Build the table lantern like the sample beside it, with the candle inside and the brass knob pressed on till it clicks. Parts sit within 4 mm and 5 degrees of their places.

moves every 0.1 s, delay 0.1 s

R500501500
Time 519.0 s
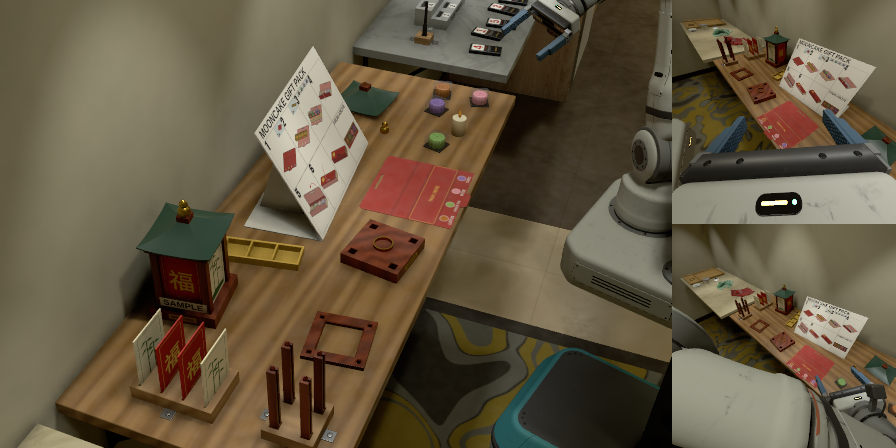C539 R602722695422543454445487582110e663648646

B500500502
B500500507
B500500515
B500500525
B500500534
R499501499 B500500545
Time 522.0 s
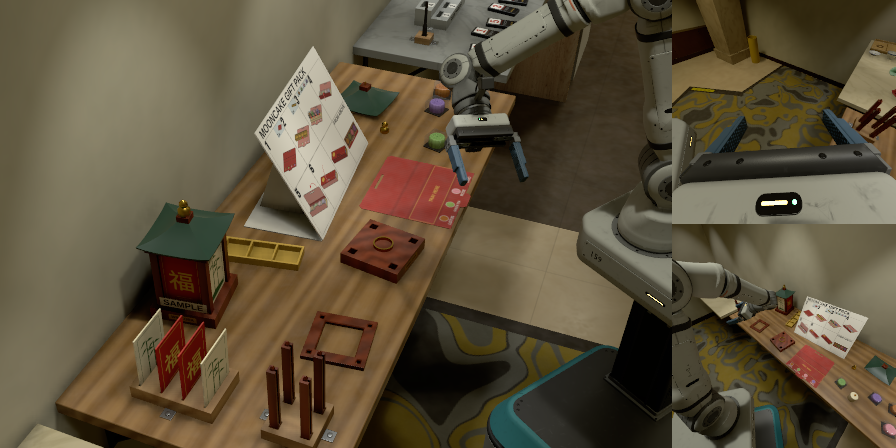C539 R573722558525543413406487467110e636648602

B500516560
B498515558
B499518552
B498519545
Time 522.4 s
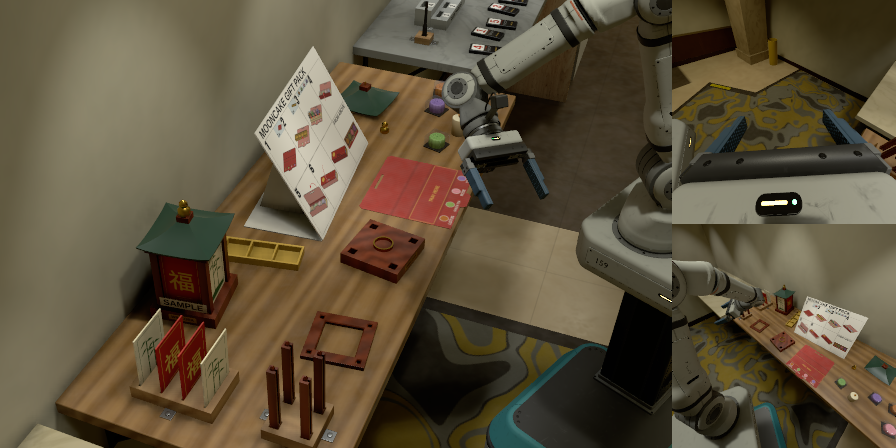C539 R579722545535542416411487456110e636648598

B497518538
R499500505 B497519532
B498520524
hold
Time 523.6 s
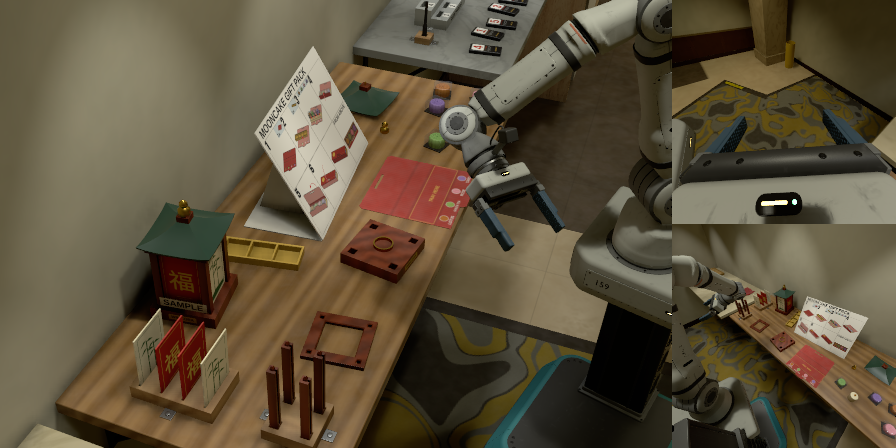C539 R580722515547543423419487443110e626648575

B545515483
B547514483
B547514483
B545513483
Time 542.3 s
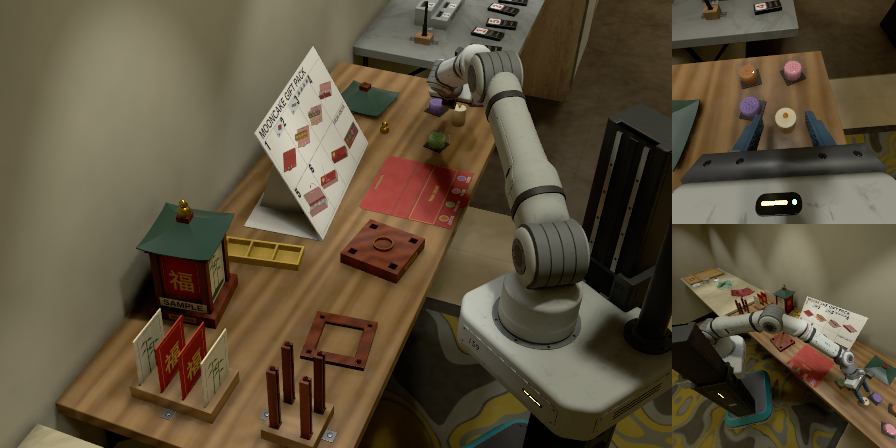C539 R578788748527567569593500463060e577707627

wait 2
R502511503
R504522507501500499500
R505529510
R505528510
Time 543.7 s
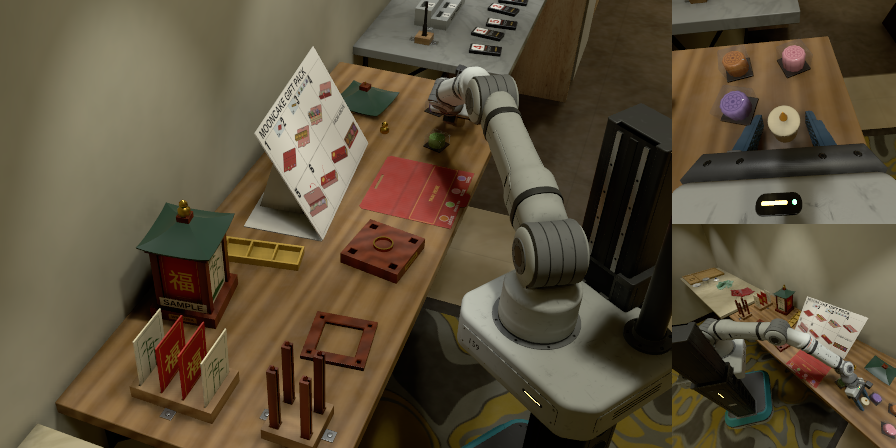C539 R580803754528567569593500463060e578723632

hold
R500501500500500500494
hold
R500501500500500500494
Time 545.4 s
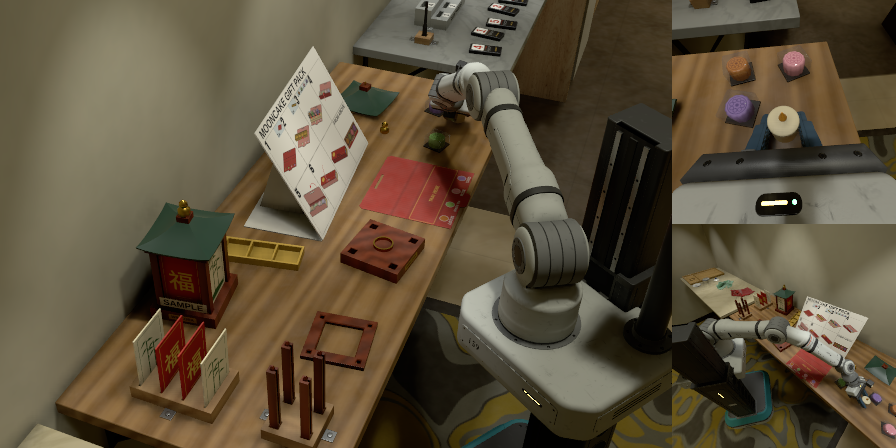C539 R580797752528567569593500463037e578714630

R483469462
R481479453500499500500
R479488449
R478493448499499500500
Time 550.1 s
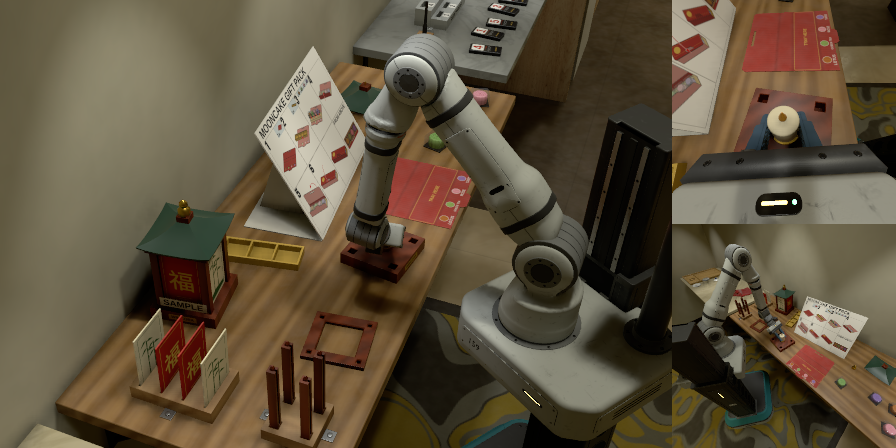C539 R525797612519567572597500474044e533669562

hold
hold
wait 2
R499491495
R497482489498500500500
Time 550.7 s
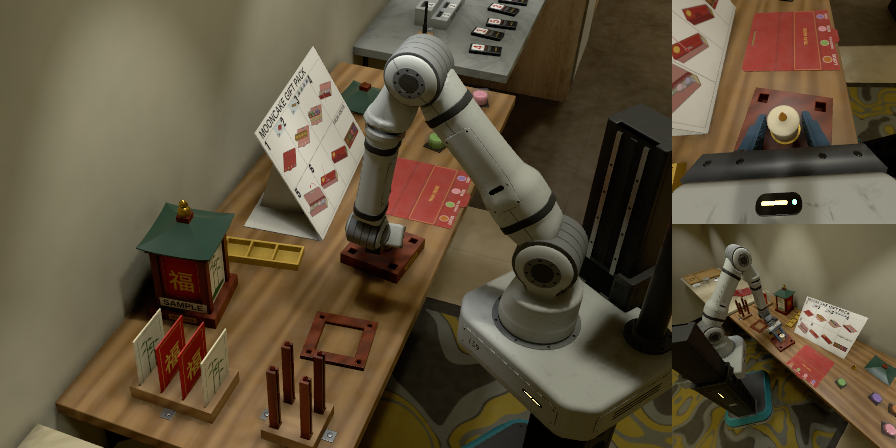C539 R525797612519567571597500474050e534668561

R494479478493500502500
R492483469488501504500
R490488464485502504500
R489493461483502505500
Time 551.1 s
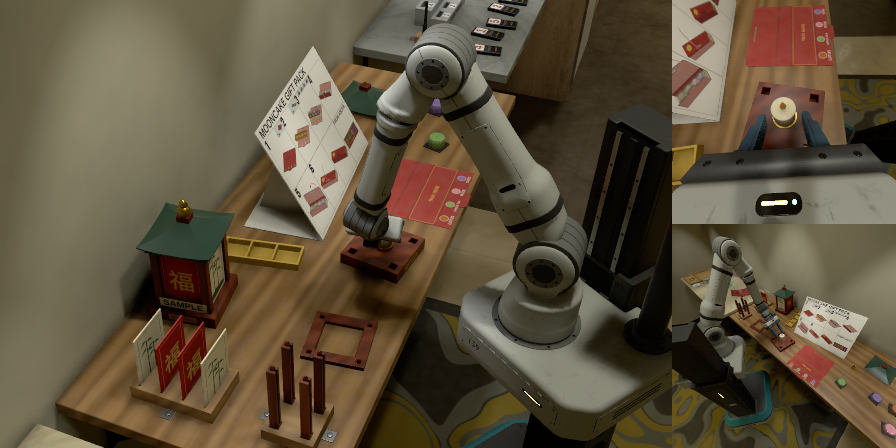C539 R522789603517574565597500474050e542660555

R488496460482501505500
R489497460481501505500
R488498459481502506500
R488498459481502506500
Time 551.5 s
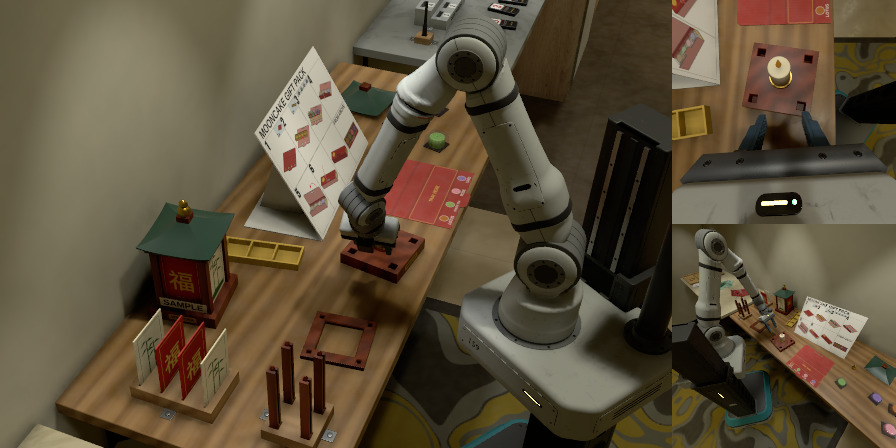C539 R517786584512591540596500472050e554652547

R488498459482501506500
R488498458482501506500
R488498458481502505500
R488497458481502505500
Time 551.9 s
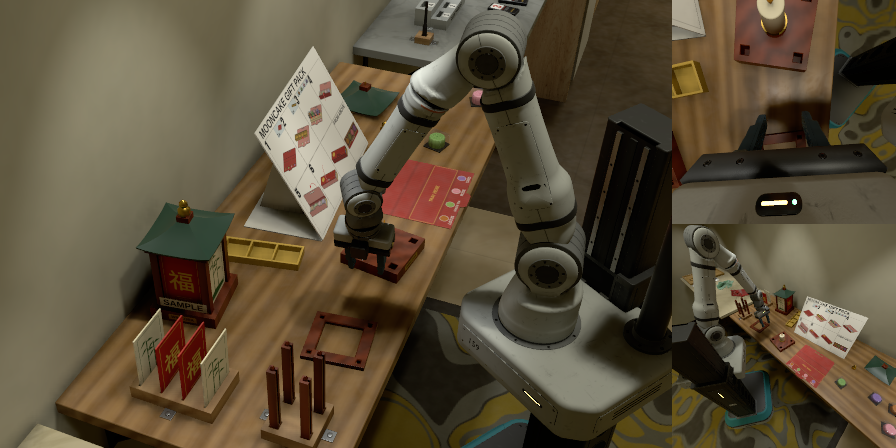C539 R513784566504599515596500471050e559650544

R488497458481502506500
R488497458481501507500
R487496458481501506500
R487496458482502506500
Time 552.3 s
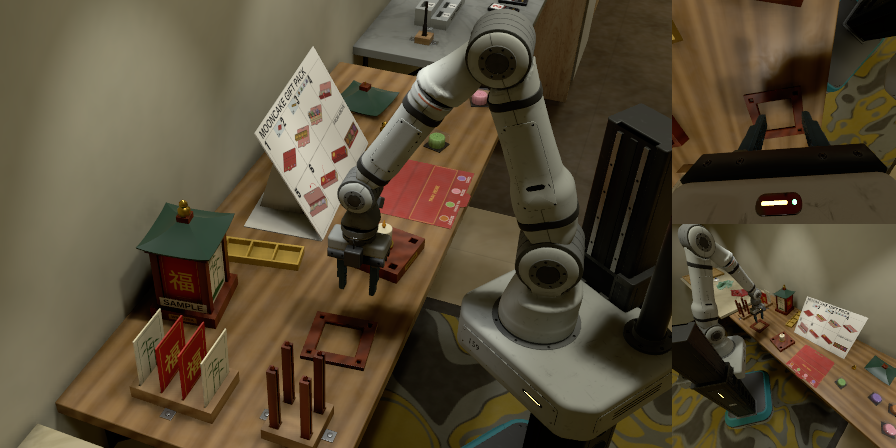C539 R508782548496599489595500469050e561649543

R487495458482502506500
R488495458481501507500
R488495458481501507500
R488495459481502507500
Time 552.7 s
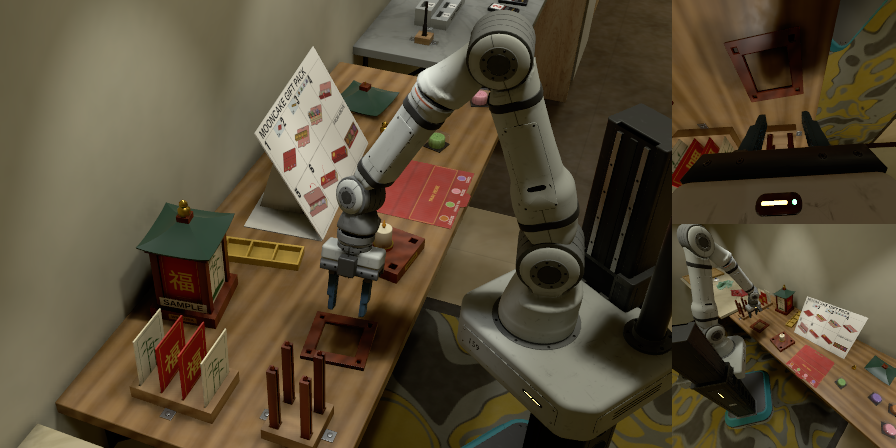C539 R503779531487592464594500467050e560649542

R487496459481502507500
R487498459482501506500
R487502459483501506500
R487506461485501506500
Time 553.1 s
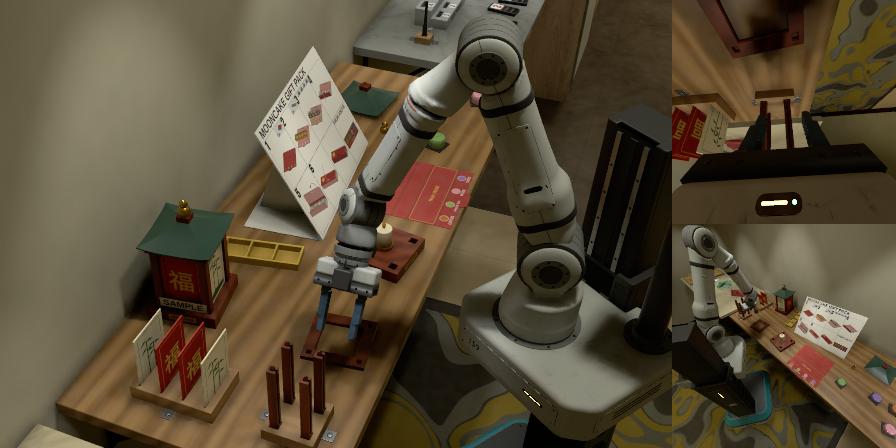C539 R497777513479579442594500465050e553652541

R490510470491501504500
R493513480
R497509490
hold
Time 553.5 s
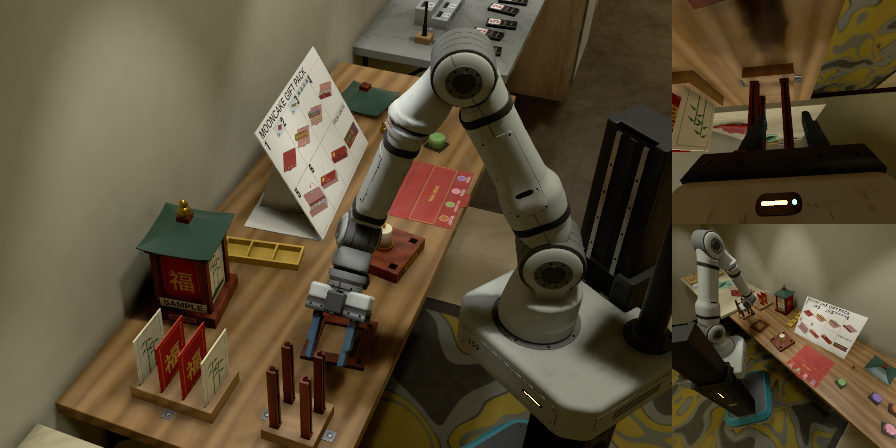C539 R494781502475571435593500464050e545656538

hold
hold
hold
hold
hold
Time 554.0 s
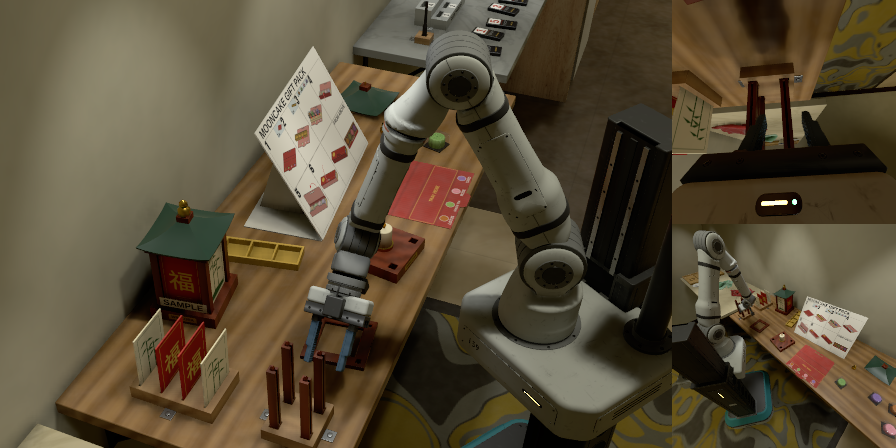C539 R494781502475571434593500464050e545656538

R499508493499500500494
R498514486
R496518483
R495518484
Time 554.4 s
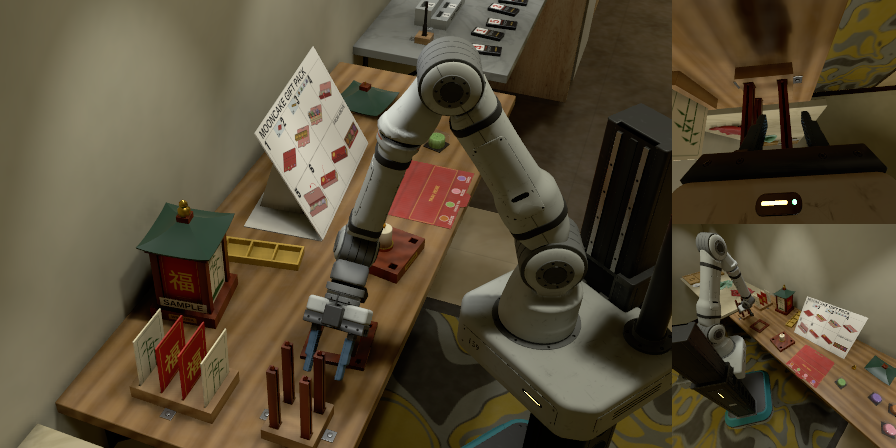C539 R493786497475571434593500464044e540659536

R495516487500500500494
R496513489
R498508494500500501496
hold
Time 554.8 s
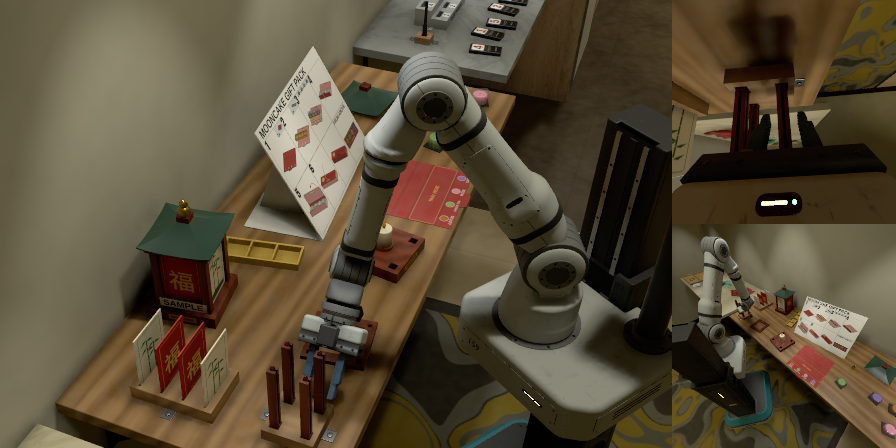C539 R491791492475570434593500464034e534663533

R500501500
hold
R500501500500500500466
hold
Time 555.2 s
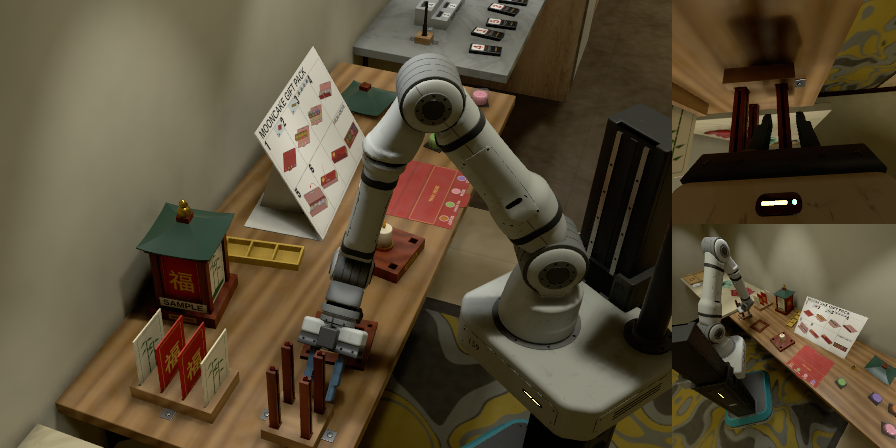C539 R491791492474570434593500464025e534663533

hold
hold
hold
hold
R500491500500500502500
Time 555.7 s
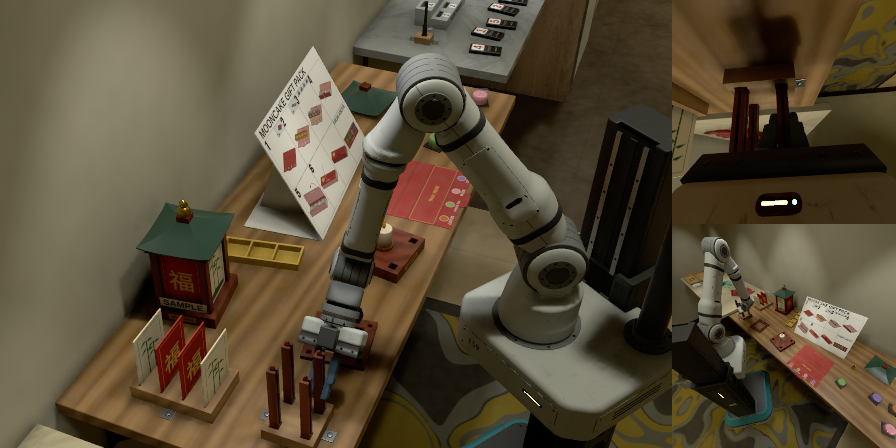C539 R491791492474570434593500464015e534663533

R500481501500501503500
R503475507499504500500
R505476514497507496500
R507481518496509491500
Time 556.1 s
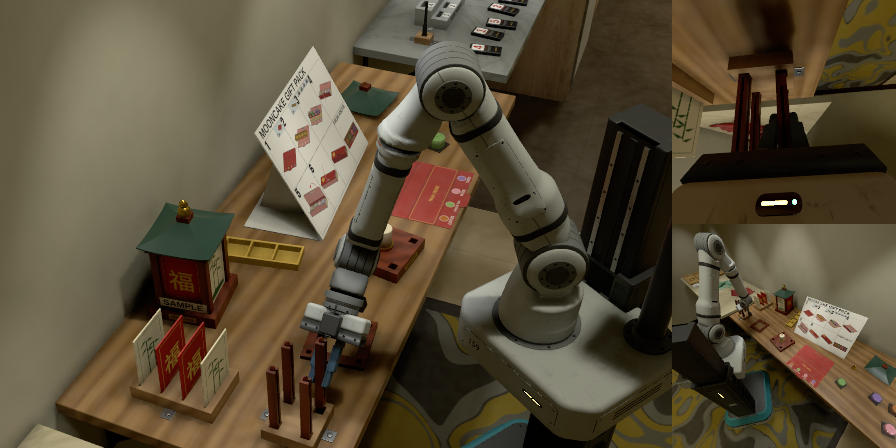C539 R492781495471569434591499459015e544656535

R509487519496511486500
R509491520497511484500
R509493520498511485500
R509494520499511485500
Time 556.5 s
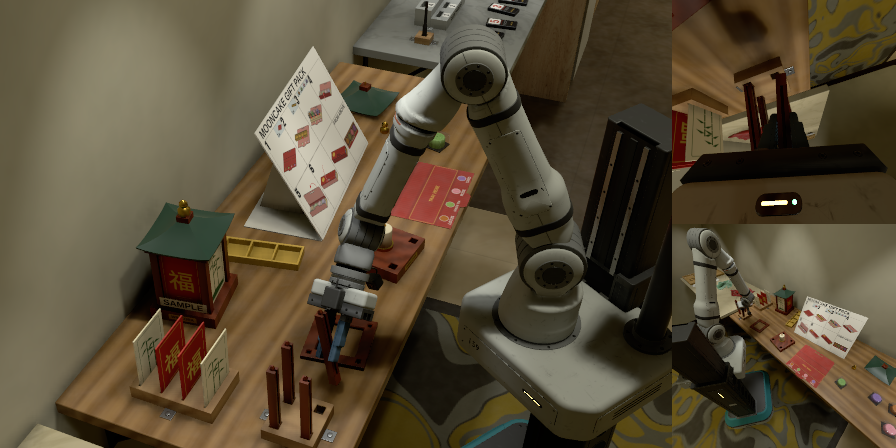C539 R496776504475572435581479445015e552652539

R510494521499512485500
R510494521500512485500
R510495521501512485500
R510495521502512485500
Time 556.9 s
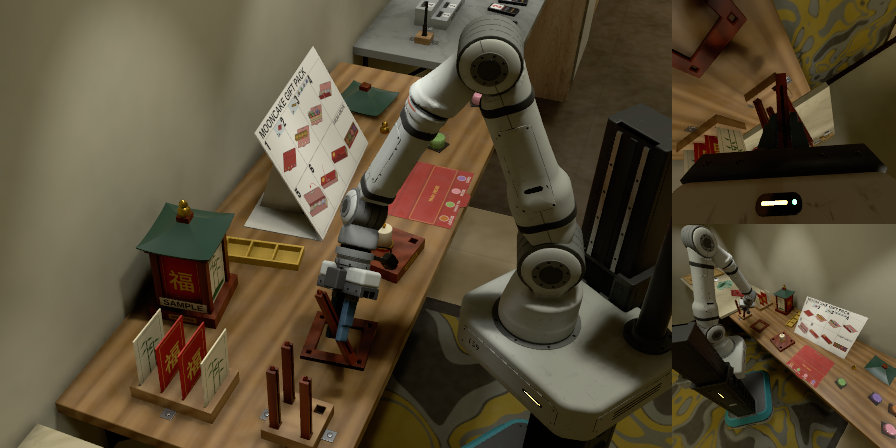C539 R500773513480577439564463432015e558650541

R509496521503513485500
R509496521503513486500
R510496521504513486500
R510496521504514486500
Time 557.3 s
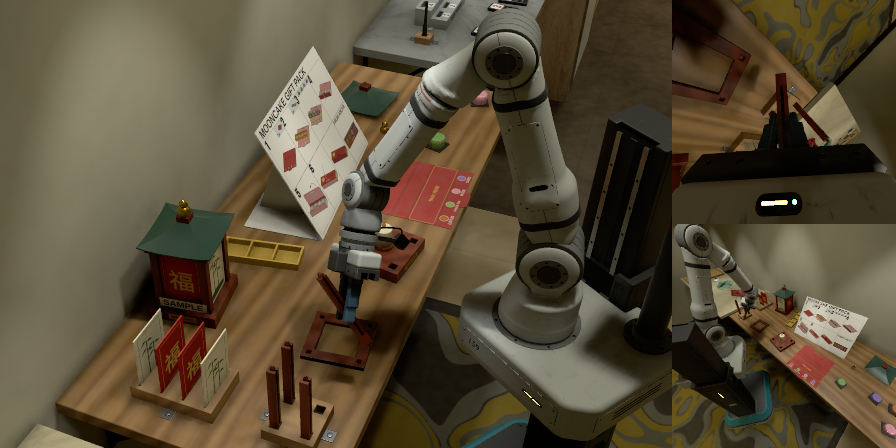C539 R504770522486583446541455420015e564648542

R509496522505514487500
R509497522506514488500
R509498521506514488500
R510498521507514489500
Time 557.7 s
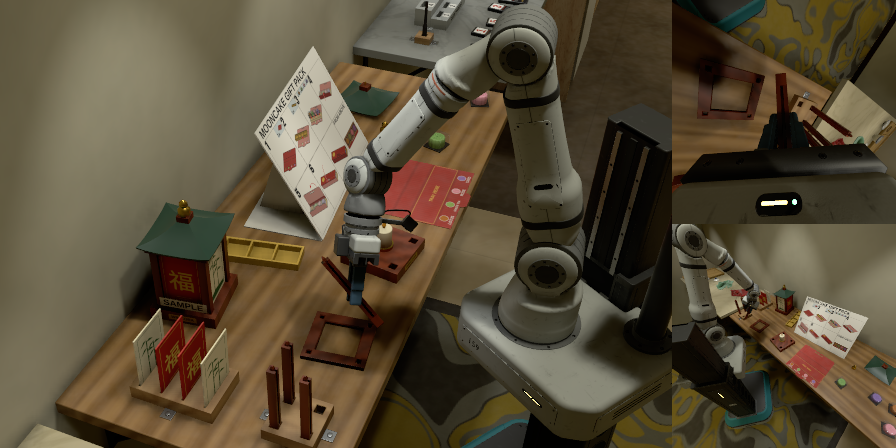C539 R508769532491589455514457411015e570646542

R509498521507514489500
R509498521507515489500
R509499521508515490500
R509499521509515491500
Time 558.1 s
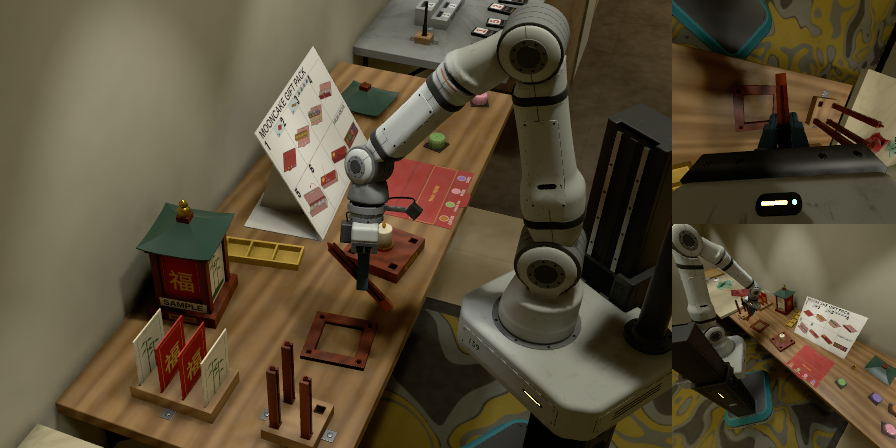C539 R511767541497594466488466407015e573645542

R509499520509515491500
R509499520509515491500
R508500521509515492500
R509500521509515493500
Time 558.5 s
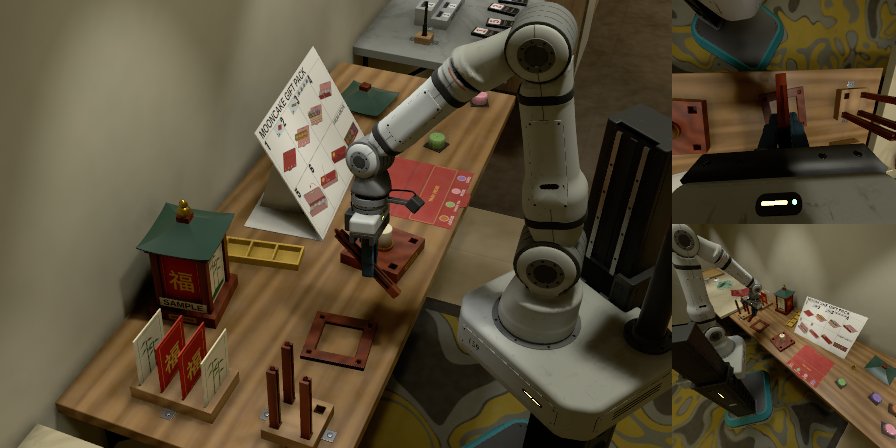C539 R515767549502597478467479408015e575645541

R509500521510515494500
R509500521510515494500
R509501520510515494500
R509501520511516494500
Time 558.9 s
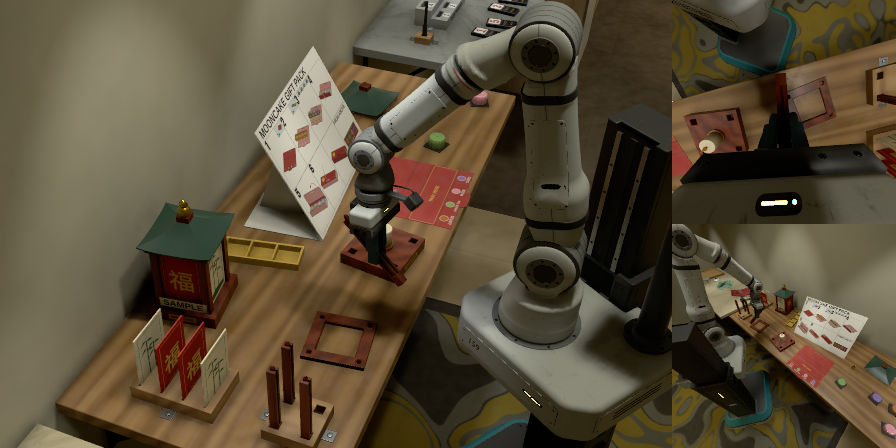C539 R519766559507599492443498418015e577645541

R509501520511516495500
R509501520511515496500
R509502521511515496500
R508502521512515497500
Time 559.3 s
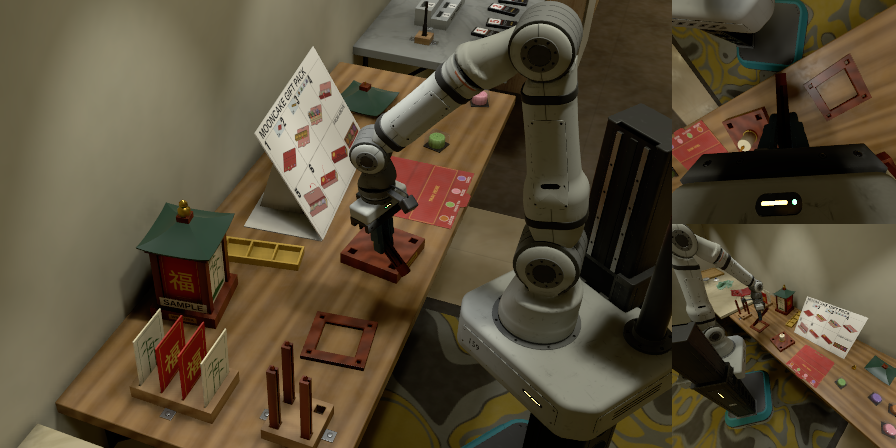C539 R522766566513599504428512431015e577645541

R508502521512515498500
R509502520512515498500
R509502520513515498500
R509503520513515499500
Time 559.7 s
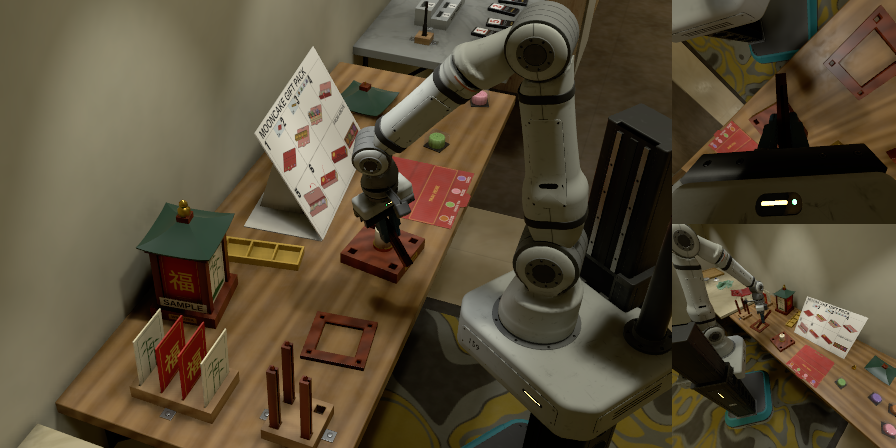C539 R526767576518597517415524453015e576645542

R509503521513514500500
R508503521513514501500
R508503521513514501500
R509504521513514501500
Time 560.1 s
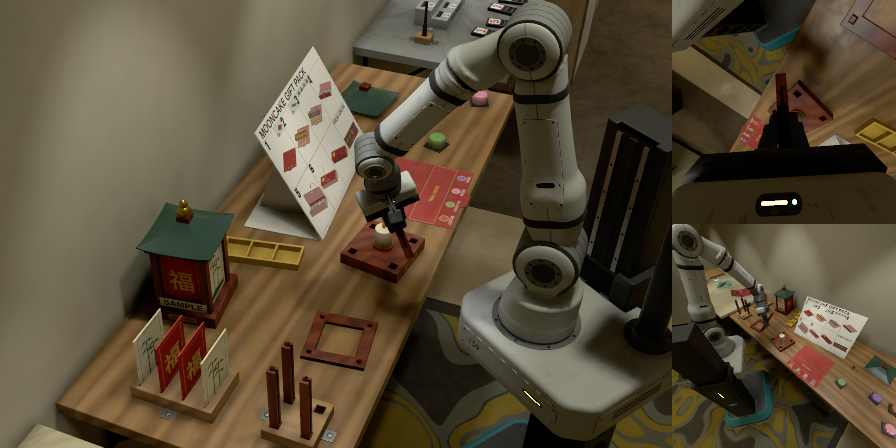C539 R529768584523592531407530477015e573646543

R509504521513514502500
R509504521514514503500
R509504521514513504500
R508504521514513505500
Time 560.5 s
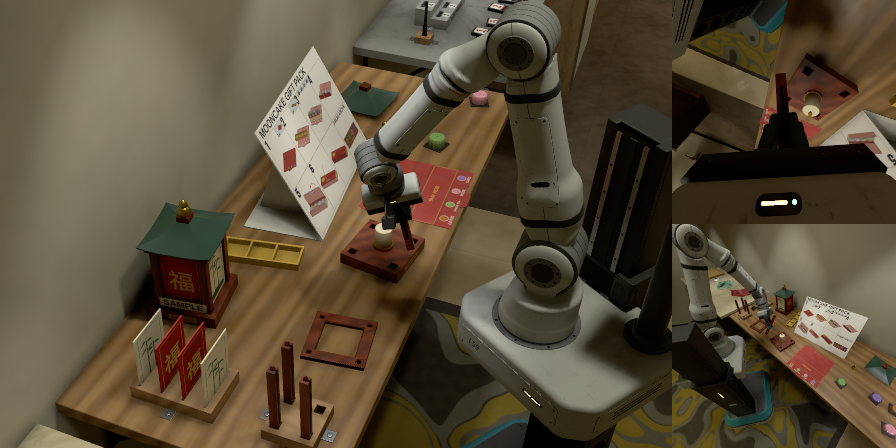C539 R533769595527585544404528506015e569647546

R508504521514513505500
R509505521514513506500
R509506521513512507500
R509506522513512507500
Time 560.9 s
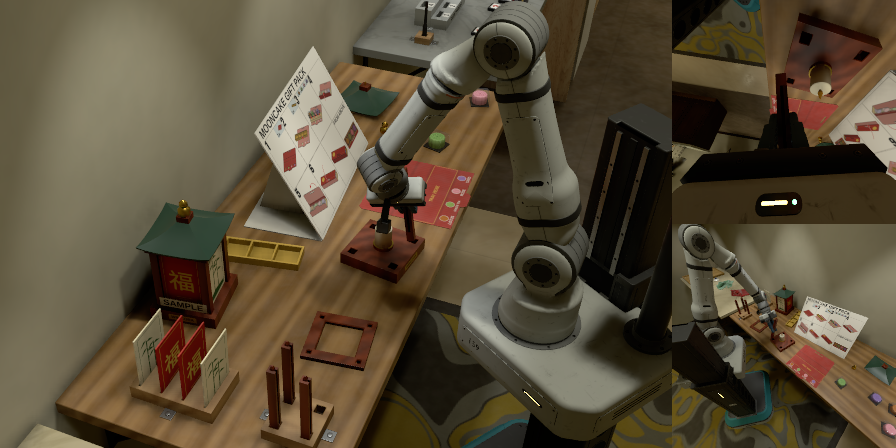C539 R537771604529578555405516529015e565649550

R509507522513512507500
R509511523513512508500
R510515522511511507500
R508519516506508503500
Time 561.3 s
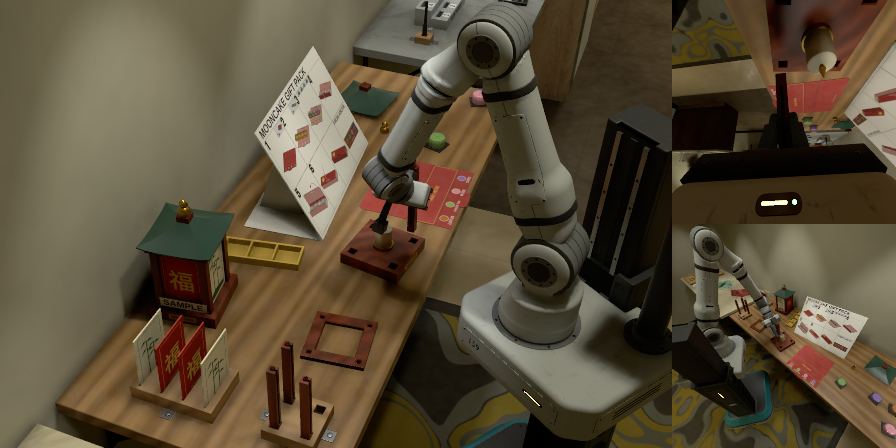C539 R541775614532571562411499546015e558652556

R504520508501504499500
R501513502499501498500
hold
R501501500
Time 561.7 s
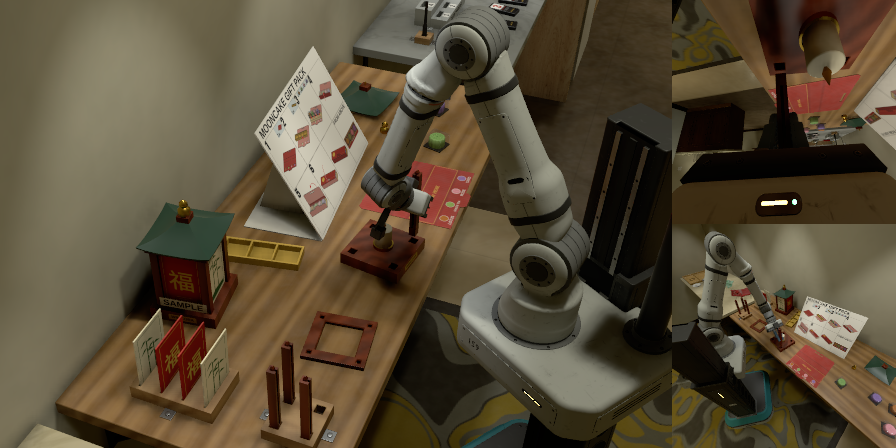C539 R542780616535571562413500549015e553655561

hold
R500501500
hold
hold
